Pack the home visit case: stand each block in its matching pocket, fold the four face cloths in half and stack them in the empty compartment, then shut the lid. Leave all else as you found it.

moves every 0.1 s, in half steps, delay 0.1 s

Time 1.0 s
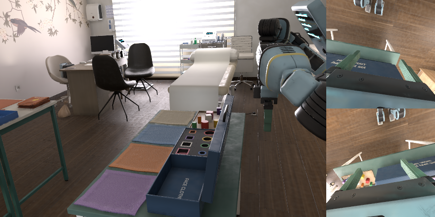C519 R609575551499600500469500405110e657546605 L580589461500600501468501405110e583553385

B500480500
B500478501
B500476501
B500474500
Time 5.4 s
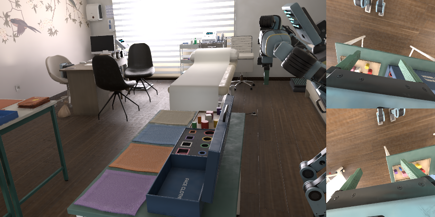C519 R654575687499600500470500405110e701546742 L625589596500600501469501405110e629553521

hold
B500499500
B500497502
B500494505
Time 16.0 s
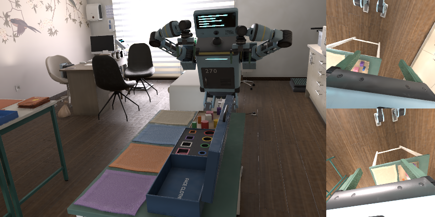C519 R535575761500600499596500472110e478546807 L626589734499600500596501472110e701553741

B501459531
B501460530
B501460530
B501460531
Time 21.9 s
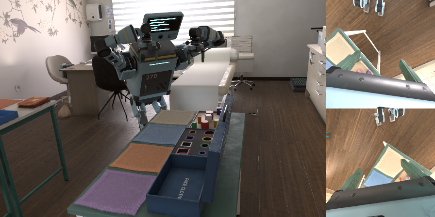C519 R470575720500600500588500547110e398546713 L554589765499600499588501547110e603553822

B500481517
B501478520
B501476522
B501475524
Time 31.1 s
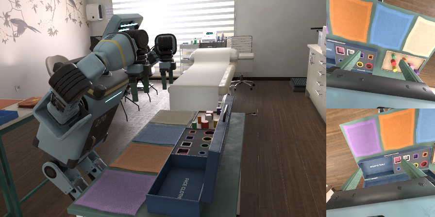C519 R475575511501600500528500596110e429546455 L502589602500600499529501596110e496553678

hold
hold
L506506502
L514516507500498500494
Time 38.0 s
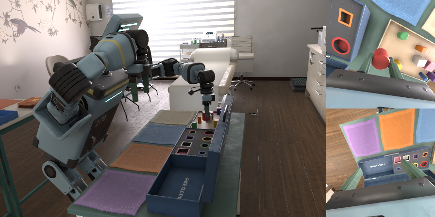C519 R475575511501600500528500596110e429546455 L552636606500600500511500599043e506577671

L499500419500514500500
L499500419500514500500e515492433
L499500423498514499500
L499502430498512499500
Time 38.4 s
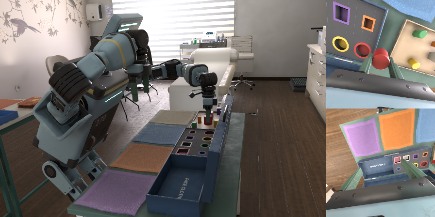C519 R475575511501600500528500596110e429546455 L552636589500600500522500598043e511577656

L498510438500510500500
L499512453501508498500
L500514470
L500510483
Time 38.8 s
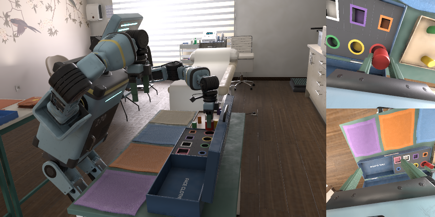C519 R475575511501600500528500596110e429546455 L552638576500600500528500596043e513578643

L499508491
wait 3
L500500500
L500502500
L500506500
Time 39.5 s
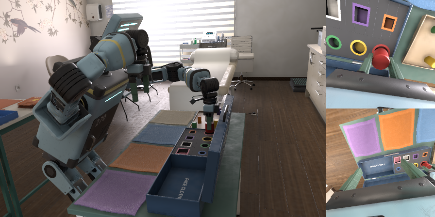C519 R475575511501600500528500596110e429546455 L551639575500600500528500596043e513579642

L500508500
L500510500
L498510499
L497510501
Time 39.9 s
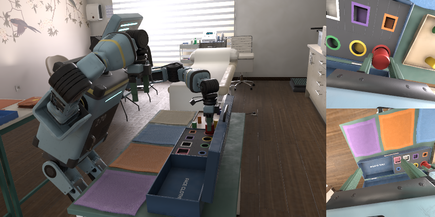C519 R475575511501600500528500596110e429546455 L551641575500600500528500596043e513580642

L499508502
L502508501
L501508498
L498510499
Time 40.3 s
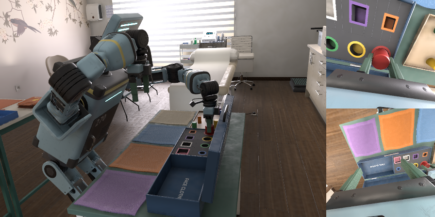C519 R475575511501600500528500596110e429546455 L551643575500600500528500596043e513581642

L500510500
L500510500
L500510500
L500510500
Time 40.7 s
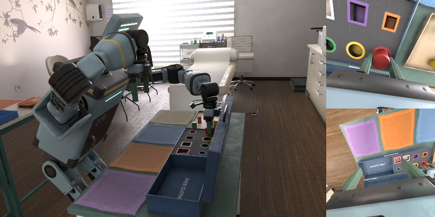C519 R475575511501600500528500596110e429546455 L551646575500600500528500596043e513582642

L500508500
L500510500
L500500500
hold
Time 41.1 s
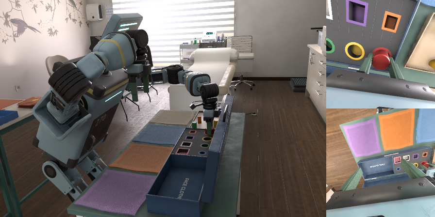C519 R475575511501600500528500596110e429546455 L551646575500600500528500596043e513582642

hold
hold
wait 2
L500500500500500500514
hold
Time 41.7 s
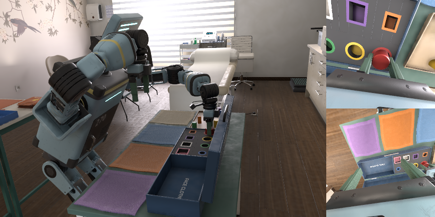C519 R475575511501600500528500596110e429546455 L551646575500600500528500596043e513582642

hold
hold
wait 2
L501494503
L501486503
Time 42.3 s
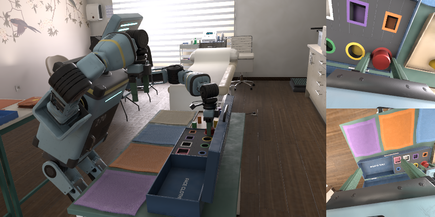C519 R475575511501600500528500596110e429546455 L551646574500600500528500596056e513582642

L501472504
L502462507
L507462517
L512464532500498500500
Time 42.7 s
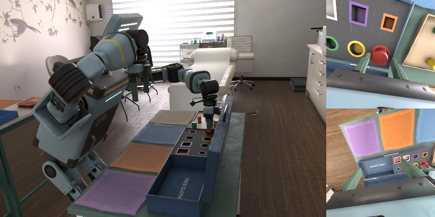C519 R475575511501600500528500596110e429546455 L552640576500600500528500596057e513579644

L518476551499494502500
L521486567501492503500
L526494577502490501500
L527500579500488500500
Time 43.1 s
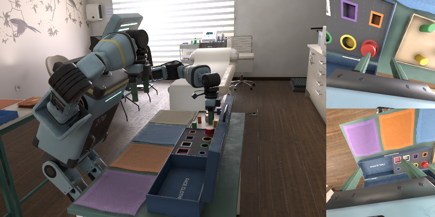C519 R475575511501600500528500596110e429546455 L555635586499600500525500597057e512578650

L527504581500486500500
L527506579500486500500
L527508579500486500500e490498541
L527510579500486500500
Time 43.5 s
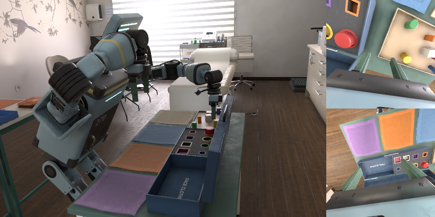C519 R475575511501600500528500596110e429546455 L562636606500600500514500599057e509578664

L526512572500488500500
L522520565502492501500
L519528555503494499500
L515534548501496498500
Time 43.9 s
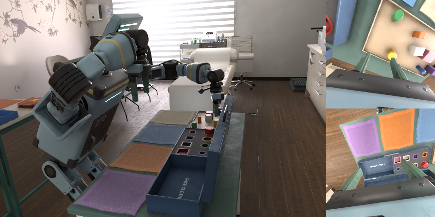C519 R475575511501600500528500596110e429546455 L567640622499600500506500600057e507581671

L514532539500496500500
L512530534
L507520522
L504514514
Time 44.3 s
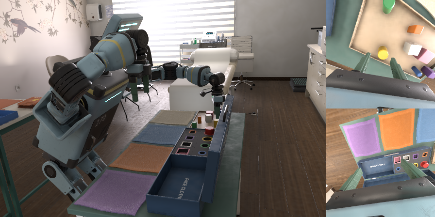C519 R475575511501600500528500596110e429546455 L570646630499600500503500600057e506584673

L502506505
hold
hold
hold
hold
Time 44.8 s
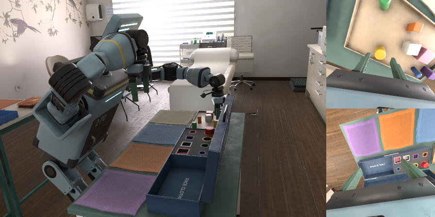C519 R475575511501600500528500596110e429546455 L570648631500600501503499600057e506584673

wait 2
L500504500
L498510499498498499500
L499522497
L499530497
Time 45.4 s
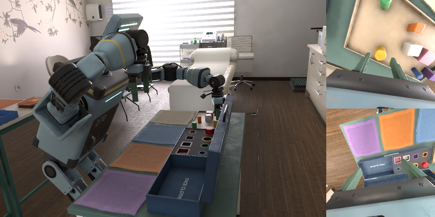C519 R475575511501600500528500596110e429546455 L570650631500600500502500600057e506585673

L496534499
L498532499
L500524500
L500516500
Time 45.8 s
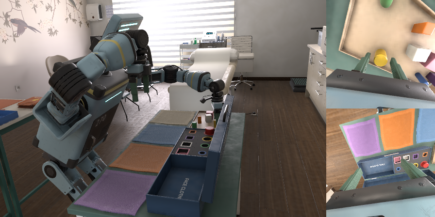C519 R475575511501600500528500596110e429546455 L570657631500600500502500600057e506588673

hold
L500502500
L500500500500500500495
hold
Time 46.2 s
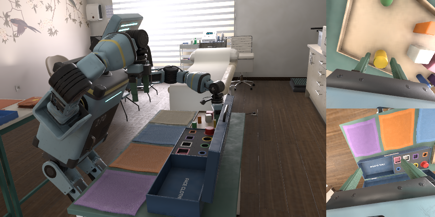C519 R475575511501600500528500596110e429546455 L570658631500600500502500600057e506589673

L500500500500500500495
L500500500500500500495
hold
L500500500500500500495
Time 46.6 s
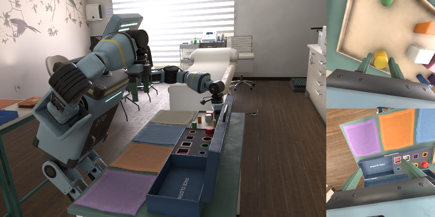C519 R475575511501600500528500596110e429546455 L570658631500600500502500600047e506589673

hold
L500500500500500500495
hold
L500500500500500500495
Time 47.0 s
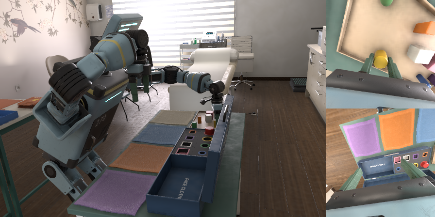C519 R475575511501600500528500596110e429546455 L570658631500600500502500600038e506589673

hold
L500500500500500500495
hold
L500500500500500500495
hold
L500500500500500500504
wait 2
L500492500
L500482500
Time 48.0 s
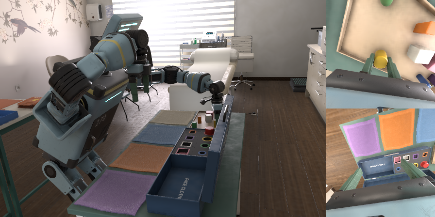C519 R475575511501600500528500596110e429546455 L570657631500600500502500600035e506589673

L500468500
L499456497
L496446488e501468496
L493440478e499468496
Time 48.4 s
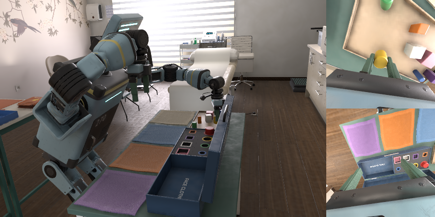C519 R475575511501600500528500596110e429546455 L569648630500600500502500600035e506584673

L487440464500502500500e504474489
L484446450500504500500e507476481
L481448438500506500500e510472472
L477456433502506501500e509476467
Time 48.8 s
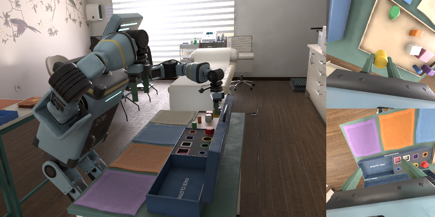C519 R475575511501600500528500596110e429546455 L566635619500600500505500600035e507578670

L476468428500506500500
L476482424500508500500
L473494421499510502500
L473498419500510500500
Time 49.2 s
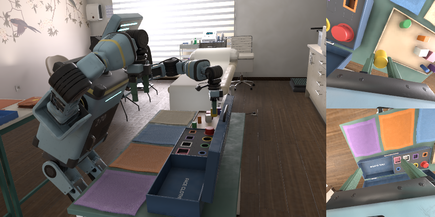C519 R475575511501600500528500596110e429546455 L560631602500600500511500599035e510576661

L473500419500510500500
L472500416500510500500
L471500418500510500500
L473498419498510499500e506490441
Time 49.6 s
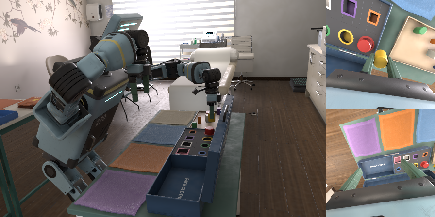C519 R475575511501600500528500596110e429546455 L554631584500600500519500598035e512576649

L472498416498510499500e503490437
L473500419500510500500
L474506428500508500500
L479510438500506500500
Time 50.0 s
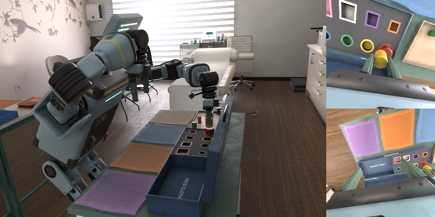C519 R475575511501600500528500596110e429546455 L548631566500600500526500597035e512575635

L485518452500506500500
L490526467
L496530482
L497528490
